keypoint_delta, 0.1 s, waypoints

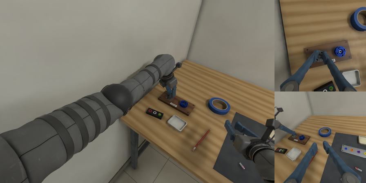R 395 497 333, 17 47 87, 98 0 -19, 22. L 209 587 613, 34 92 18, 50 -1 -86, 12. Camera 639, 1 68 73, 100 -1 0

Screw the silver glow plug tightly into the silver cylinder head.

R500501500500499500500498500 L525499484459503557430502521
